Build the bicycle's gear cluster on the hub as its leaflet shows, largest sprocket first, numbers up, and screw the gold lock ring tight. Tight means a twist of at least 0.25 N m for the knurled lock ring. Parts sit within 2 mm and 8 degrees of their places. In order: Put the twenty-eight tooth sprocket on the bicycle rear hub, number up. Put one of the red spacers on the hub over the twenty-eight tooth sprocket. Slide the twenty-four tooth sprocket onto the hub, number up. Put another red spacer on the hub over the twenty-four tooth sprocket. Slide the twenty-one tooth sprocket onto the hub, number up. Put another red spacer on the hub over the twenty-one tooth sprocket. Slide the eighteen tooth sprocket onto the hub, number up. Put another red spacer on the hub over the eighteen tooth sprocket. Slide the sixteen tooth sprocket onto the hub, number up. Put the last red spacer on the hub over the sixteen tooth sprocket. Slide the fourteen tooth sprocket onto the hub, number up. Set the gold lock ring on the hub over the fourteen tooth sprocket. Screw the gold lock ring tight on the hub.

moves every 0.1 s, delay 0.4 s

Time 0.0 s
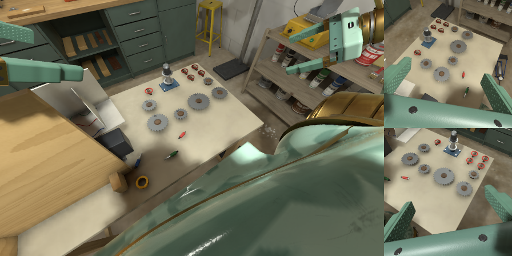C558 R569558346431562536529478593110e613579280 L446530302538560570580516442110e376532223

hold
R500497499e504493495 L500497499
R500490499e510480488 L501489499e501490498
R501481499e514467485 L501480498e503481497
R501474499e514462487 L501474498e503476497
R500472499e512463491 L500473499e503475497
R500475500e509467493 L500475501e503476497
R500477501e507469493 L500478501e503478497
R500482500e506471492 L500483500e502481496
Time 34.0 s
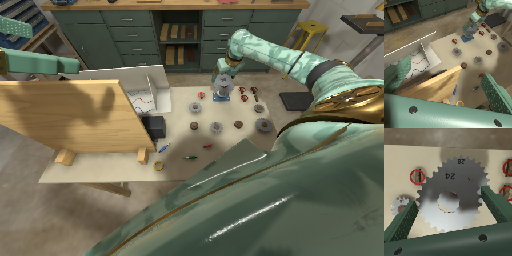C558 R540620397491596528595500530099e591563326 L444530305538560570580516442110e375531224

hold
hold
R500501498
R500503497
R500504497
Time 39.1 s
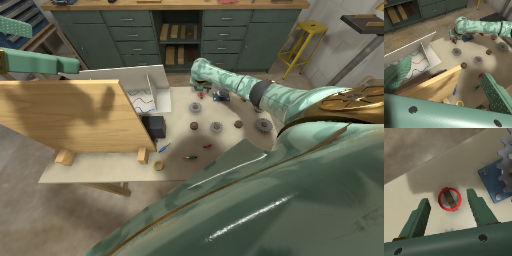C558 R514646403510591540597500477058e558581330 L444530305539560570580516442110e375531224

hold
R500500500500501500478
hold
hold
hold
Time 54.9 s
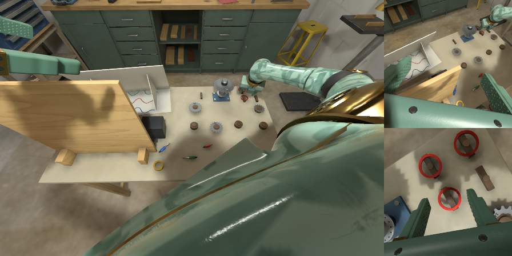C558 R578645397510594534596500471058e600564318 L444531305538560570580516442110e375531224

R500512499
R501509499
R500505499
R500502500
hold
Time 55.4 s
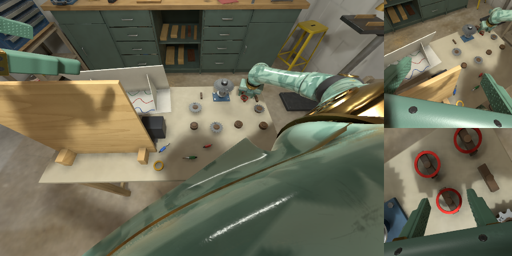C558 R578651397510594534596500471058e598568318 L444531305538560570580516442110e375531224

R500499500500500500478
hold
hold
hold
hold
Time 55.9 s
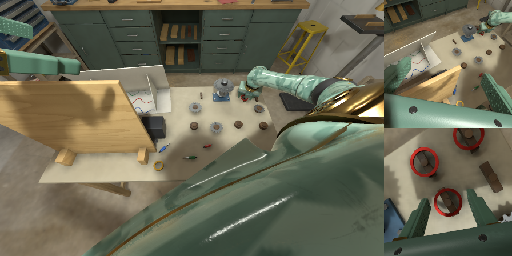C558 R578654397510594534596500471058e597570318 L444531305538560570580516442110e375531224

R501500500500500500492
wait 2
R499498499
R498489499
R496477500
R490465501500497501500
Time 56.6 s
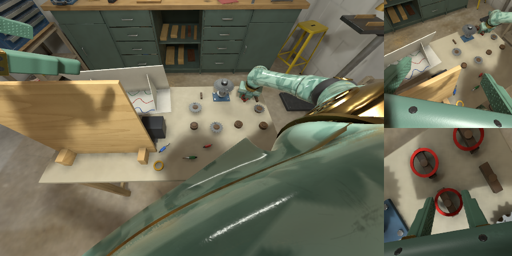C558 R578653397510594534596500471042e597570318 L444531305538560570580516442110e375531224

R484457502500494500500
R479452503500492500500
R475451504500491500500
R468455505499491500500
R462463506499492500500
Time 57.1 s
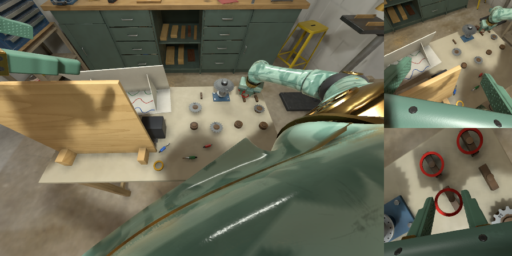C558 R576645397510593534596500473042e600564318 L444531305538560570580516442110e375531224

R456478507500493500500
R455493507500494500500
R462503506
R473506505
R487504502
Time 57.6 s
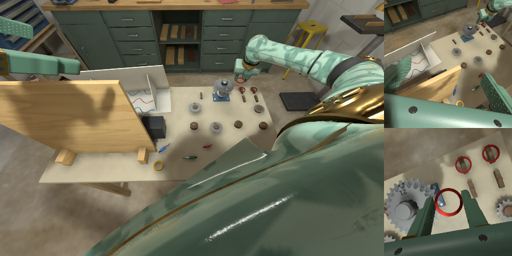C558 R561622399505594535599500487042e599558322 L444531305538560570580516442110e375531224

R495501500
hold
hold
hold
R500502499
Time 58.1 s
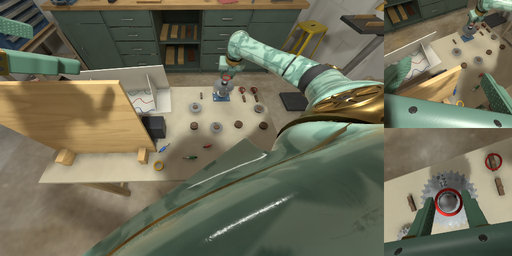C558 R545621402503594535600500493042e589566327 L444531305538560570580516442110e375531224

R500504498
R499505497
R499505498
R500505499
R500505499
R500506499
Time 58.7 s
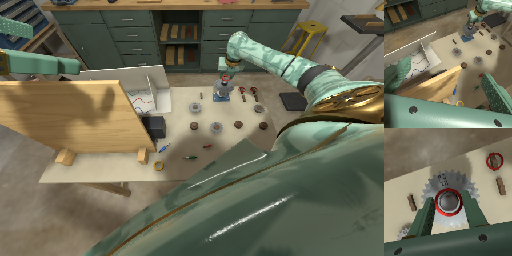C558 R544622402503594535600500493042e588566327 L444531305539560570580516442110e375531224

R501506500
R501505500
R500505499
R500506499
R500506500
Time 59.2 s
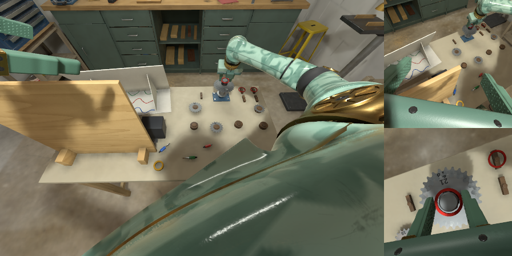C558 R543625401503594535600500492042e588568326 L444531305538560570580516442110e375531224

R500506500
R500504500
hold
hold
R500500499500500500528
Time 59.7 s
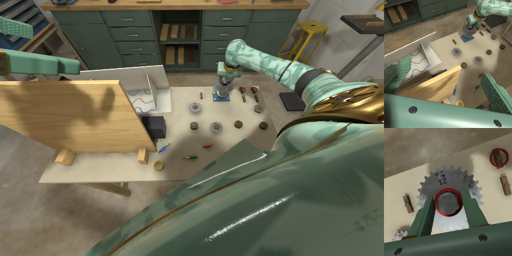C558 R544629401503594535600500493042e587569326 L444531305539560570580516442110e375531224

hold
hold
hold
R500497500
R499486499
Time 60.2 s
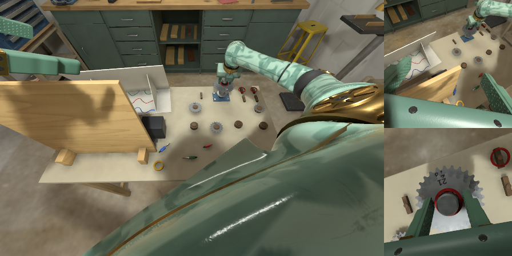C558 R544630401503594535600500493062e587569326 L444531305538560570580516442110e375531224

R495474496500499501520
R482474489500497500500
R469481481500495500500
R461496476499494500500
R460509476499493500500
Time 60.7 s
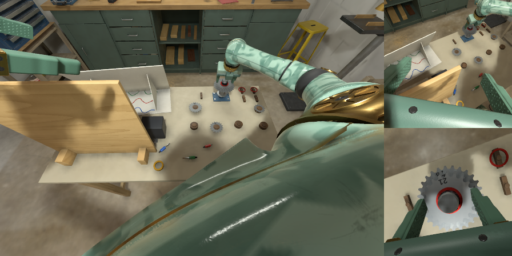C558 R543626401503594535600500493070e588568326 L444531305539560570580515442110e375531224

R461520477499493500500
R464526478499493500500
R467531479499493500500
R469533480499493500500
R471532482500493500500e481523493
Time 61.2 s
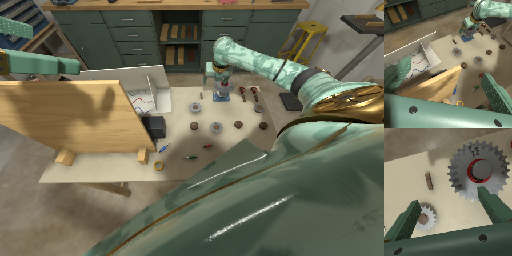C558 R526623391499594535600500503090e585569327 L444531305538560570580515442110e375531224

R474528484500494500500
R480523487
R486516491
R493508495
R497502498500499501500
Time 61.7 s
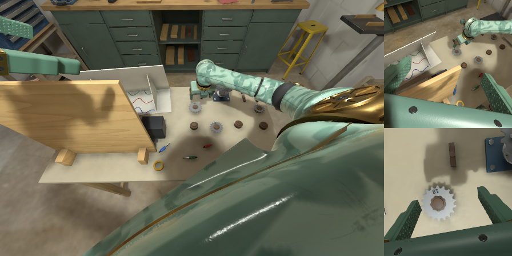C558 R509639380495594533599500515090e575580326 L444531305538560570580516442110e375531224

R500499500
R501499500
hold
hold
R500509501
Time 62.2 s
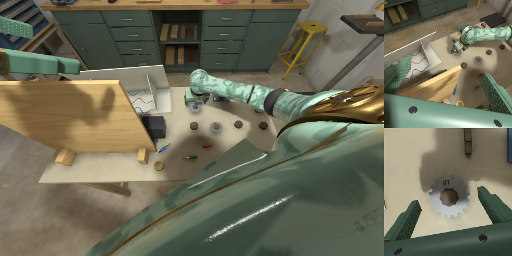C558 R504645377494594533598500517090e570585324 L444531305538560570580516442110e375531224

R500518502
R499519501
R499514500
R500507500
hold
hold
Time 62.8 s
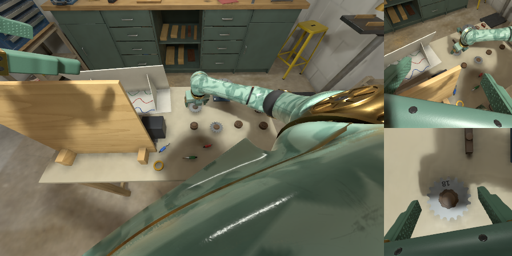C558 R504649378494594533598500518090e569586324 L444531305538560570580516442110e375531224

R500499499500500500474
hold
hold
hold
hold
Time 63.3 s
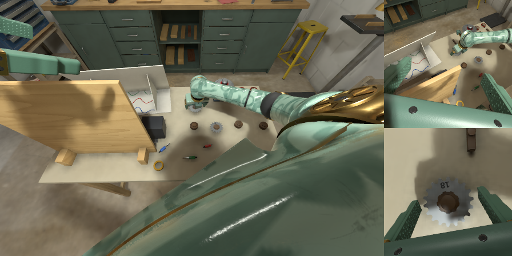C558 R504652378494594533598500518090e568587323 L444531305538560570580516442110e375531224

hold
R502490501
R505480503
R513470508500502500500
R520465512500503500500
R526462515500503500500
R530460517500503500500
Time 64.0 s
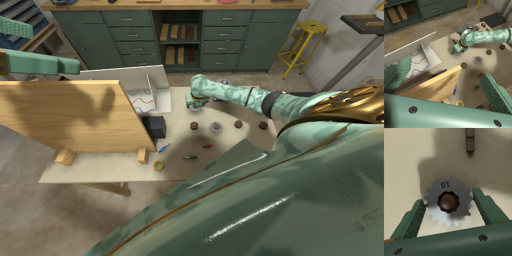C558 R504650378494594533598500518075e569586323 L444531305539560570580515442110e375531224

R532461518499503500500
R534464520499504500500
R537470522500504500500
R540478523500503500500
R541488524500502500500
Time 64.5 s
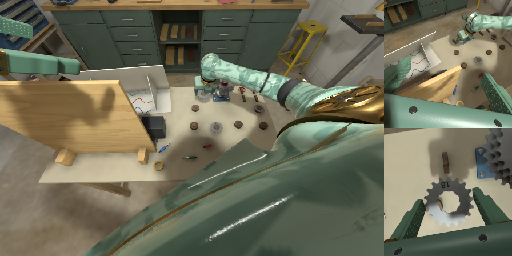C558 R516631385495594533599500513075e578577326 L444531305539560570580515442110e375531224

R538497522500502499500
R530503517
R521506512
R511504506501500500500
hold
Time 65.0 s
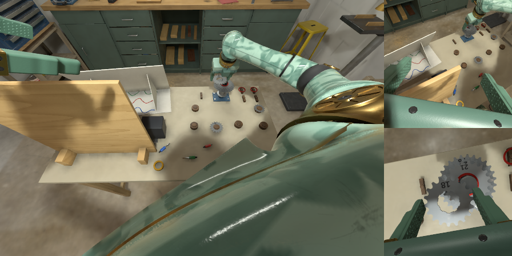C558 R534620396497594533600501508075e588566327 L444531305539560570580516442110e375531224

hold
hold
hold
R499502499
R499504498
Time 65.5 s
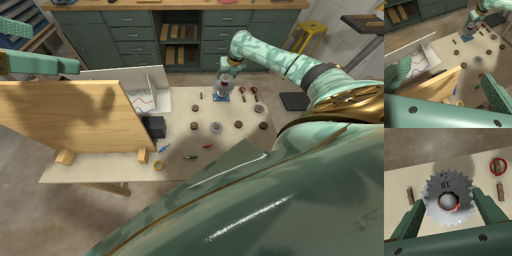C558 R544622402498594533600500507075e590565326 L444531305538560570580516442110e375531224

R499505498
R499505499
R500505499
R500504499
R500504500
R500504500
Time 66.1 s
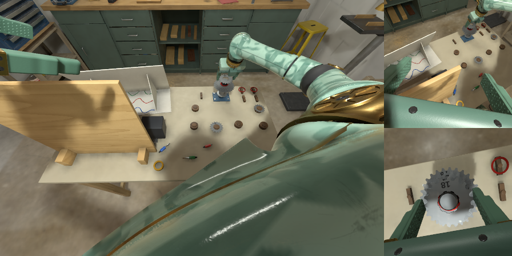C558 R544623401498594533600500507075e590566326 L444531305538560570580516442110e375531224

R500504499
R500504499
R500505500
R500505500
R500504500
